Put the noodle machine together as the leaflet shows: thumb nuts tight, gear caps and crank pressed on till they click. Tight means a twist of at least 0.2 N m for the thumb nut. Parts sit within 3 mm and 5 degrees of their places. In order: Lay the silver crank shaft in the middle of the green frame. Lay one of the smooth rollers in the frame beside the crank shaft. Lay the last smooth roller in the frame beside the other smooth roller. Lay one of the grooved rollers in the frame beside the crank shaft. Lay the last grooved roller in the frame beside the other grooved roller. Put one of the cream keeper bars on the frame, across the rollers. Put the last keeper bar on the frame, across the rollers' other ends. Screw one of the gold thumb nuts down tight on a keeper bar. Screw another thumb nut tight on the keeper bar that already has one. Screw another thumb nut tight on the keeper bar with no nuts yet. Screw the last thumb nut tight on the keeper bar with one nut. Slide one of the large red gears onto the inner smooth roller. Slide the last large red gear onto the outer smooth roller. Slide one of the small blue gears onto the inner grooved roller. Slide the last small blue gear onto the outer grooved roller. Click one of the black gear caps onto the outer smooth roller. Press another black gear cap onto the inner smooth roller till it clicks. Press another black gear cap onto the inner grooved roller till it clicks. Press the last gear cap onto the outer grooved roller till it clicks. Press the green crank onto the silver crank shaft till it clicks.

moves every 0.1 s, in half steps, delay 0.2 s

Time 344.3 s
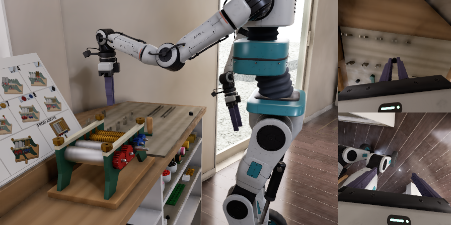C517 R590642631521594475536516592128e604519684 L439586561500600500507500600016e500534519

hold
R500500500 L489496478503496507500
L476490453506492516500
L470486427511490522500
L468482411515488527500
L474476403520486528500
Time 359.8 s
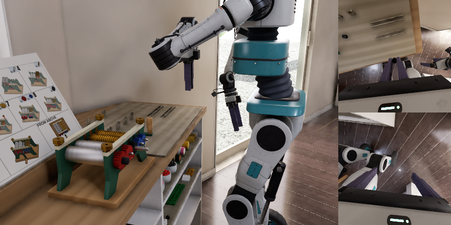C517 R590642631522594475536516592128e604519684 L520573579503599510540490591016e495530506

L462412496532494488500
L458420494532494488500
L458428491535494487500
L458436486535494487500
L458442484535494487500
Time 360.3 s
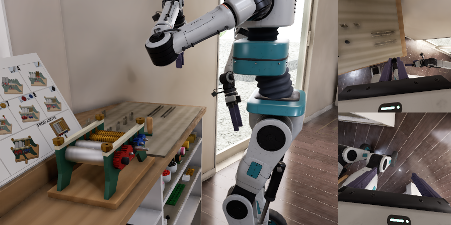C517 R590642631521594475536517592128e604519684 L510549578511592538531460586016e493524489

L459448479533494486500
L459450475533494486500
L458454469533492486500
L459458465532490485500
L458462459532490485500
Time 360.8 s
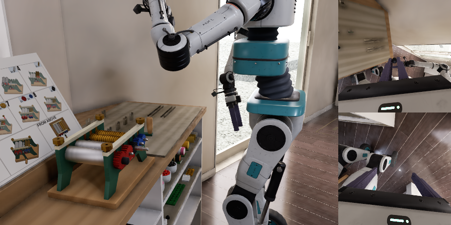C517 R590642631521594475536517592128e604519684 L498532571519570569518429568016e503524463

L458466452530490484500
L459470443530488481500
L462474435528484483500
L462480424525482481500
L465486413521480480500e572516464
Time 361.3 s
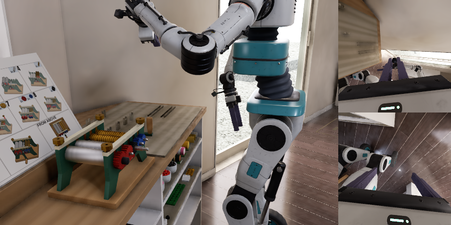C517 R590642631521594475536517592128e604519684 L486523557518544588498411545016e520523445

L468494408518478481500
L474502403514476483500
L479510399508476484500
L485516398506474485500
L487520397502472487500
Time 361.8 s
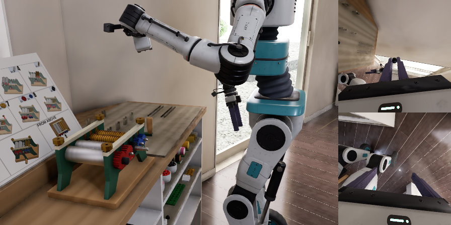C517 R590642631521594475536517592128e604519684 L477521530503527596475407527016e540530439

L493524396498472489500
L497530397497472491500
L499534398496470492500
L502536397492470494500
L503538399491468496500e563508507
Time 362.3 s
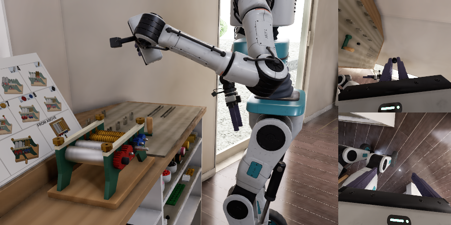C517 R590642631521594475536517592128e604519684 L475527501478528594461410517016e559537440

L506542398491468499500e564510512
L508544399491466503500e561514520
L510546400489466505500
L511546401488466507500
L513548402489468509500
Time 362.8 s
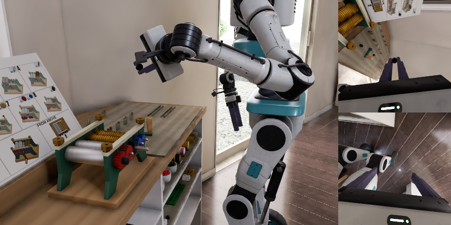C517 R590642631521594475536516592128e604519684 L476537476453534581458410513016e573539442

L513550405489468512500
L514550408490468515500
L513552412490470518500
L513556417491472520500
L512558421492472523500
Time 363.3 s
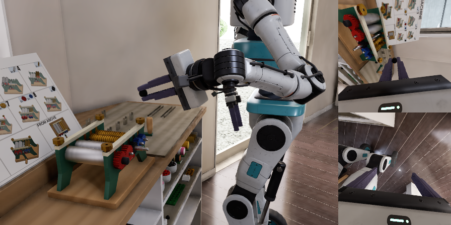C517 R590642631521594475536516592128e604519684 L480550449427533559466407510016e586545452

L510564427495474525500
L507572437496476527500
L501582455501480527500
L494586474506484526500
L487568494509490518500
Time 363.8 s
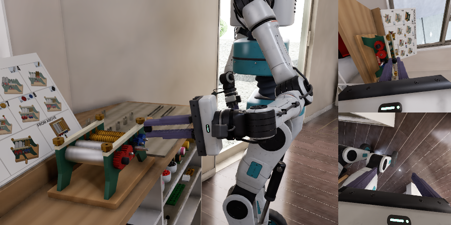C517 R590642631521594475536516592128e604519684 L483568429409515538487401508016e586555466

L487546505509496508500
L493526507505500503500
L497512505
L499504502
hold
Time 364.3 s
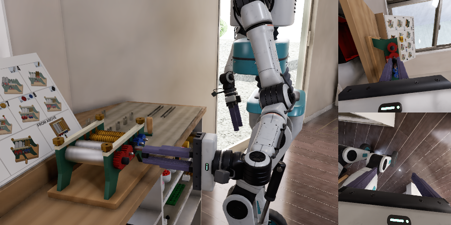C517 R590642631521594475536516592128e604519684 L480582429406500533500400500016e576560471

hold
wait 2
L489500502
L479500505502498501500
L476500508
L478500507
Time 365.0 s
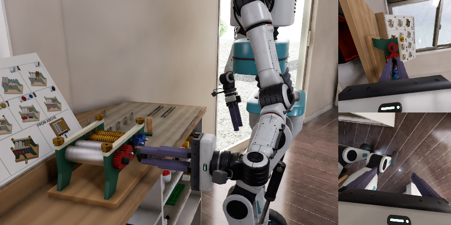C517 R590642631521594475536516592128e604519684 L479582429406500533500400500016e575561471

L484500506
L487500505
L488500504
L488500504
hold
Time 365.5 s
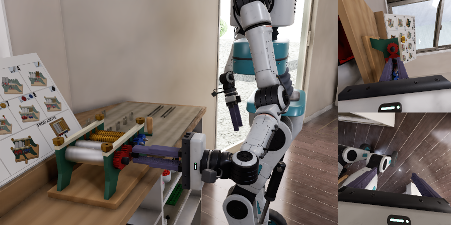C517 R590642631521594475536516592128e604519684 L473582431405499533500400500016e572562472

hold
hold
L493500503
L488500504
L485500504
L482500505
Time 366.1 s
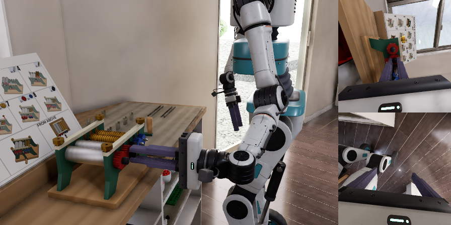C517 R590642631521594475536516592128e604519684 L472582431405500533500400500016e572562472

L481500507
L481500507
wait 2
L487500505
L493500503
L500500500
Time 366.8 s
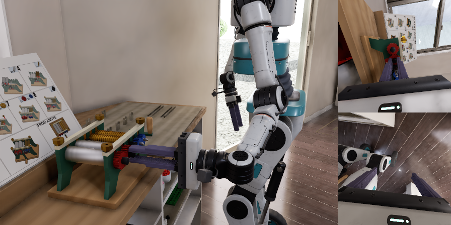C517 R590642631521594475536516592128e604519684 L472582431405500533500400500016e571562472

L504500498
L507500497
L507500497
L507500497
L506500499500500500500
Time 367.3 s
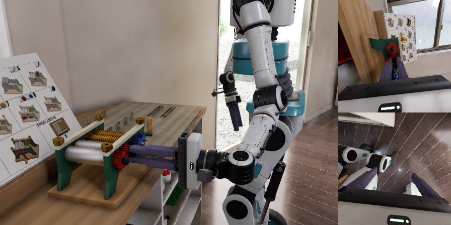C517 R590642631521594475536516592128e604519684 L472582431406500533500400500016e571562472

hold
R500500500
L507500497
hold
L507500497500500500510
L507500497500500500507
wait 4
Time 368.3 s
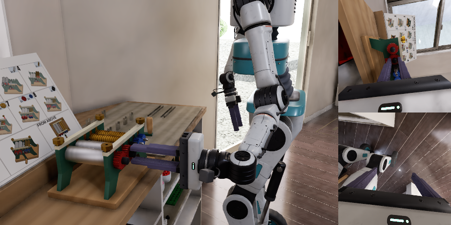C517 R590642631521594475536516592128e604519684 L473582431406500533500400500023e572562472

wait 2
L526500491
L552500487498500496506
L567502497492504483500
L570500514490508472500
L560500533491510467500
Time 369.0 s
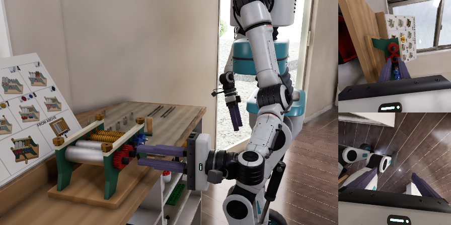C517 R590642631521594475536516592128e604519684 L480583429406503533497400501023e579560471

L543500551492512466500
L531498562494512467500
L523494569494514467500
L516492573495516468500
L512492578496518466500
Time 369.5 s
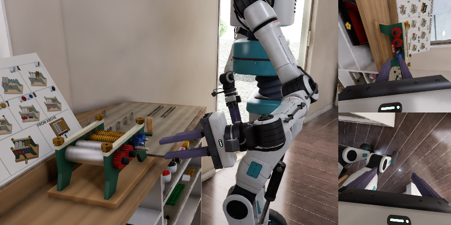C517 R590642631521594475536516592128e604519684 L494582442416536540466407512029e598554474

L507492582495520468500
L502488586495520468500
L497488590494520469500
L495486593493522471500
L487484598493524471500
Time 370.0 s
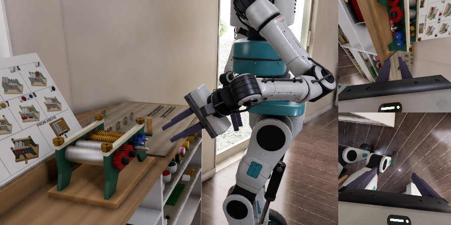C517 R590642631522594475536516592128e604519684 L496579464439562550441423525029e601547466

L480484600492524473500
L473484600490522476500
L470484598486522481500
L462484595484522484500
L454486592482520488500
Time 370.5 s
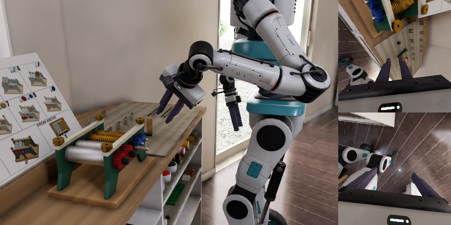C517 R590642631522594475536516592128e604519684 L491575492469579553432443545029e580544448

L452492586478518493500
L449496579476516496500
L450502567476514500500
L453510555476510503500
L457518553474508502500e401512561
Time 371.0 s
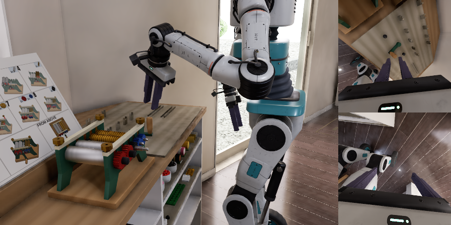C517 R590642631522594475536516592128e604519684 L480574513484590540436460566029e546537442

L462530556470510501500e410534591
L469542564468512498500e419536605
L486556568471512490500e432532611
L502562569474512485500e446520598
L510550553484510484500e463506569
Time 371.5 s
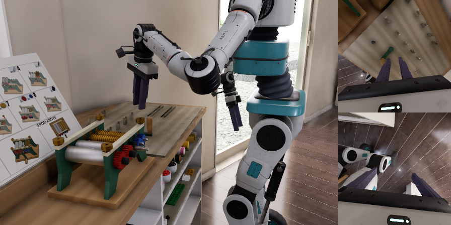C517 R590642631522594475536516592128e604519684 L469581529487598514444481580029e518539460

L513532535493506488500e479498539
L509518518497504493500e487494515
L503508509499502497500e492492502
hold
hold
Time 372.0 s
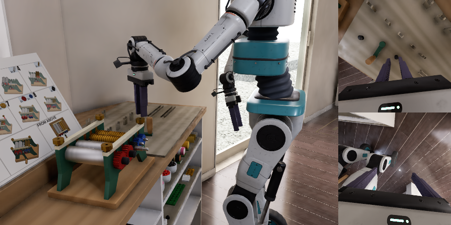C517 R590642631521594475536516592128e604519684 L471592541500600499449500586029e508541478

L499514504
L499530509503500499500
L500542510
L500544507
L501538503
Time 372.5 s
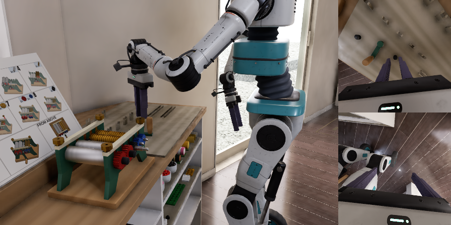C517 R590642631521594475536516592128e604519684 L471596542500600500449500586029e508541478

L500526500
L500514500
hold
hold
L500500500500498500470
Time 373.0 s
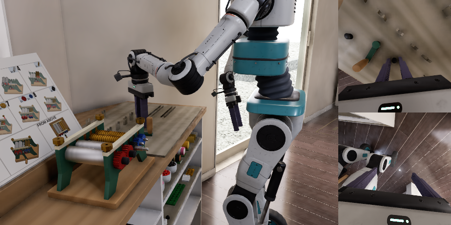C517 R590642631521594475536516592128e604519684 L471604543500600501449500586029e510544479

hold
L500500500500500500500
hold
hold
hold
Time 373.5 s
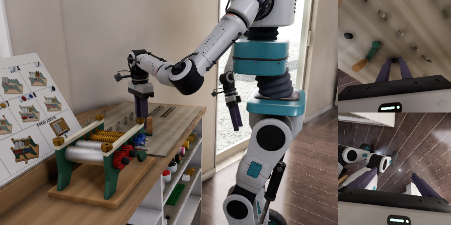C517 R590642631521594475536516592128e604519684 L471604543500600501449500586017e510544479

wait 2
L500474500
L500448500502500501500
L496434499512494508500
L494432498520488513500
L497440493528492512500
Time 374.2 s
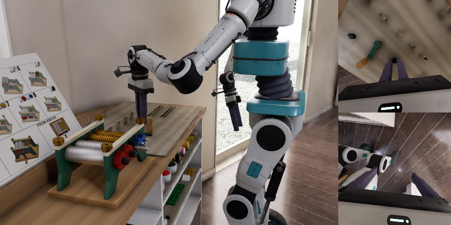C517 R590642631521594475536516592128e604519684 L471597543499600503448497586016e510542476

L501452488534496506500
L503462485537500503500e539478420
L503468481536502500500
L508472474537500499500
L511476469538498497500
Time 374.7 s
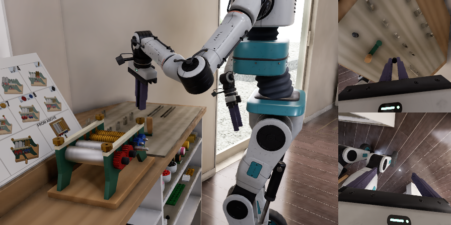C517 R590642631521594475536516592128e604519684 L471583540490594531445469577016e519537457

L517480461536498497500
L519484455536496497500e582478442
L521488447533492498500e605518470
L527492436530490499500e618538490
L533500423528484502500e628534500
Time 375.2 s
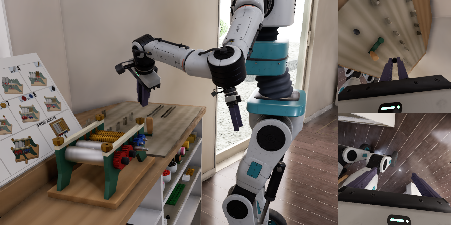C517 R590642631521594475536517592128e604519684 L474577531491580559443447563016e535530441

L535506413524480504500e636528510
L537510407517476507500
L536512404512472511500
L535516405507470514500
L533518409503470517500
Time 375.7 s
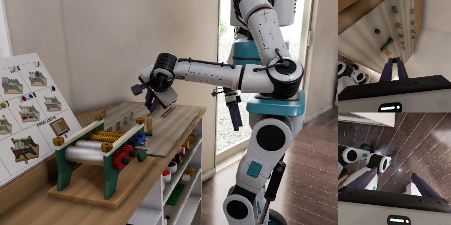C517 R590642631521594475536516592128e604519684 L483576507474561575437430535016e578539443

L528518415502470518500
L523516419500472522500
L520514424499472523500
L516514426497474522500
L514514430496474524500
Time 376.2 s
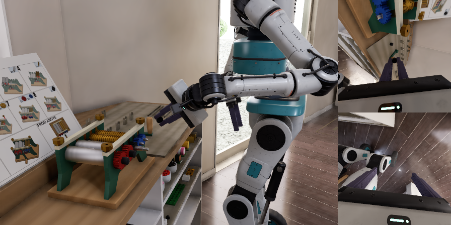C517 R590642631521594475536516592128e604519684 L490579484446552566444419517016e600540456

L510510432496476527500
L504508433496476527500
L500506435498478528500
L497504437499480531500
L490504440498482532500
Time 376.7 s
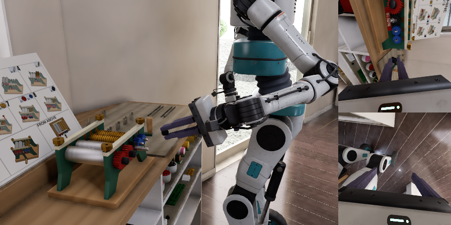C517 R590642631521594475536516592128e604519684 L493582463419535547464407507016e608547475

L480502443500484532500
L474498446503486531500
L473498458505490525500
L476498474505496518500
L485496487503498509500
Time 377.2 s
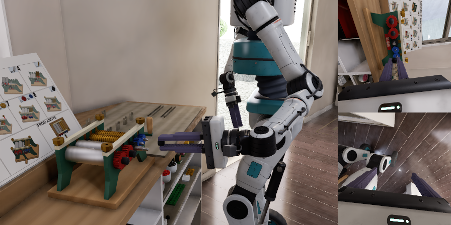C517 R590642631521594475536516592128e604519684 L489583447406508534493400503016e596557480

L492498494502498504500
hold
hold
hold
L500500500
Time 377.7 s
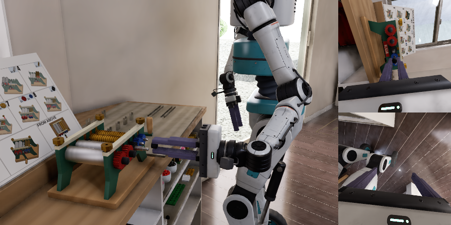C517 R590642631521594475536516592128e604519684 L486582444405500533500400500016e592559479

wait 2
L491500503500502500500
L481500507
L476500508
L478500507
L484500506
L487500505
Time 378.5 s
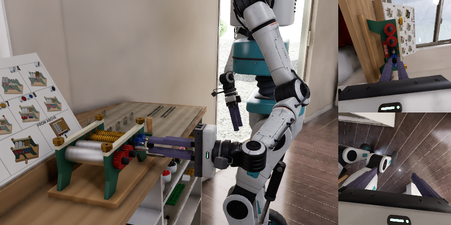C517 R590642631521594475536516592128e604519684 L482582445406500534500400500016e590559479

L487500505
L488500504
hold
hold
L500500500
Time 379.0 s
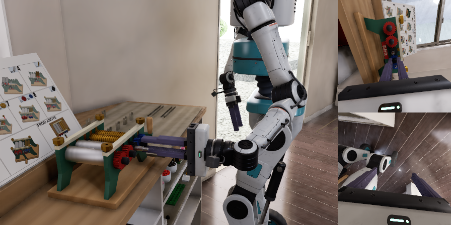C517 R590642631521594475536516592128e604519684 L478582447406500534500400500016e588560479

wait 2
L493500503
L488500504
L487500505
L483500508
L481500507
L480500508
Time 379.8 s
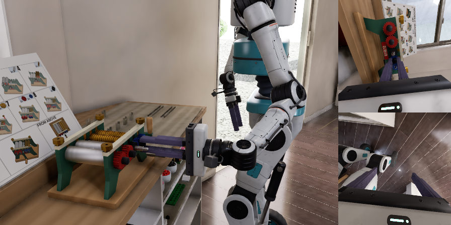C517 R590642631521594475536516592128e604519684 L477582447406500533500400500016e588560479

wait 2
L488500507
L494500506
L501500503
L504500501
L507500500
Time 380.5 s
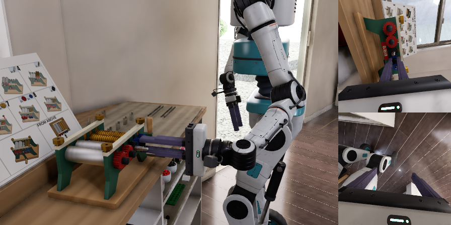C517 R590642631521594475536516592128e604519684 L477582447406501533500400500016e588560479

L508500498
hold
hold
hold
L507500497502500501510
L507500497502500501508
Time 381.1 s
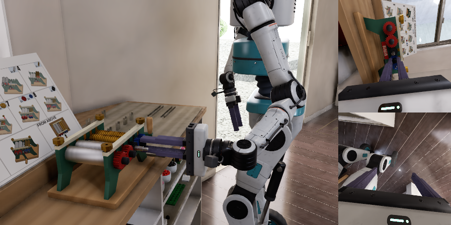C517 R590642631522594475536516592128e604519684 L478582447406501533499400500016e588560479

hold
hold
hold
hold
hold
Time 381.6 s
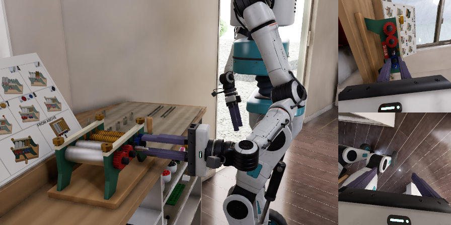C517 R590642631521594475536516592128e604519684 L479582446406500533500400500024e588560479

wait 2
L523500491498500499500
L545500487496502495505
L554504495491504484500
L550506508486506474500
L539506524484508470500e564460488
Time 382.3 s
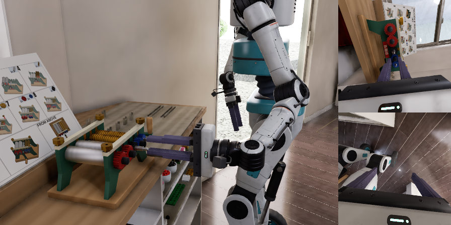C517 R590642631521594475536516592128e604519684 L485582445406504534497400502025e594557478

L527506535484510470500
L519506544484512470500
L511504551484512470500
L503504555481514470500
L498504557481514470500
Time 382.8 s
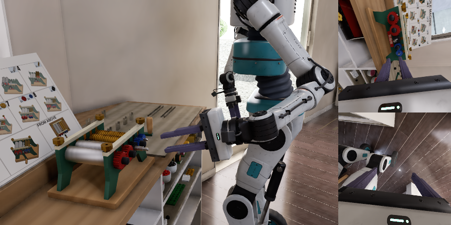C517 R590642631522594475536516592128e604519684 L493584452414533539472406517029e607548475

L494504559483514472500e502474461
L488504560482514473500e482496469
L481504560480514472500e465504462
L476506561479514474500
L472508559477514473500
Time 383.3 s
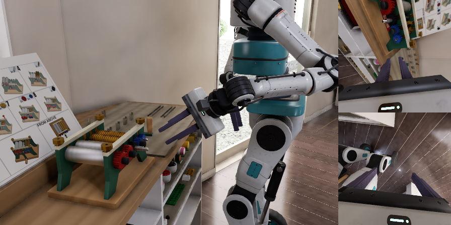C517 R590642631521594475536516592128e604519684 L493585468432561540451421538029e609541466

L466506557477512473500
L461506554476510474500
L458508551476508474500
L456510547476506474500
L454510544475506473500
